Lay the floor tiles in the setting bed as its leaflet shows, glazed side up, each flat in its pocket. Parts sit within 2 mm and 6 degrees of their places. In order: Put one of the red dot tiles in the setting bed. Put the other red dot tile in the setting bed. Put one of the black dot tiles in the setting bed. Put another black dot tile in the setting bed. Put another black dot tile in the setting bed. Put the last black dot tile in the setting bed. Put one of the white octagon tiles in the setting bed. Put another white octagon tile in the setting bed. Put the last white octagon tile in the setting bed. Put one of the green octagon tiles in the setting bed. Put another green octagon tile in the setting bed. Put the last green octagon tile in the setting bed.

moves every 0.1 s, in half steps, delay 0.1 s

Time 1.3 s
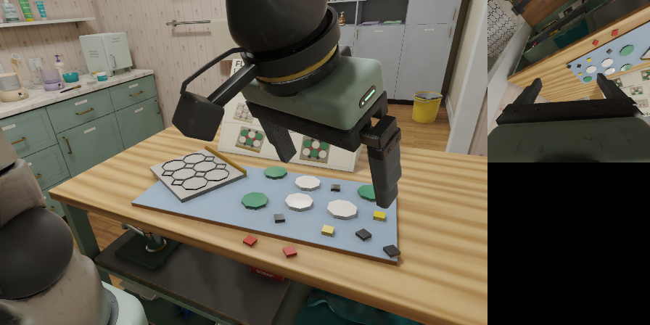C527 R524541322533590530436497577110e419472330

hold
R500504500
R500516500e500516500
R500530500e500532500
R500542500e500540500
R500550500e502540500
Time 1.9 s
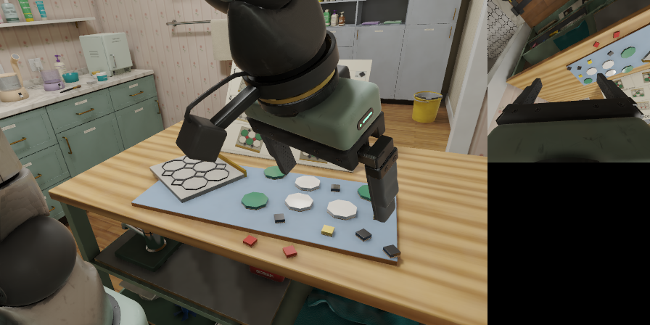C527 R524546322533590531436497577110e419476330

R500550500e502540500
R500542500e500540500
R500538500e498540500
R500538500e498540500
R500536500e500540500
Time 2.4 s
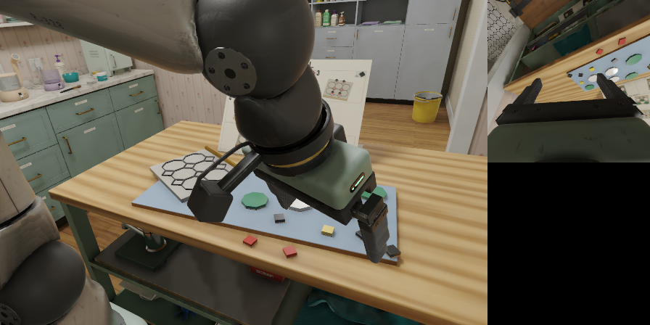C527 R524558322533589531436497577110e420487330

R500538500e500540500
R500538500e500540500
R500540500e500540500
R500534500e498540500
R500522500e498536502
